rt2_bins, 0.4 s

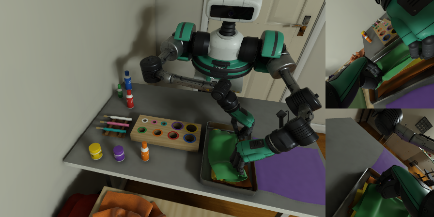R 461 124 58, 0 -1 -100, -9 100 -1, 0, tips 15 43 122, 21 56 125, 4 52 124, -12 50 122, -28 51 109. L 622 139 60, 0 0 -100, -9 100 0, 0, tips 12 -48 121, 20 -55 126, 4 -57 126, -13 -49 121, -28 -51 110. Base. Camera 1112 10 630, -75 -24 -61, -31 95 1

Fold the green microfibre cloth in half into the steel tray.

0 130 113 153 128 128 128 255 128 128 128 128 128 128 128 128 128 128 128 128 128 128 128 130 112 153 128 128 128 255 128 128 128 128 128 128 128 128 128 128 128 128 128 128 128 128 128 128
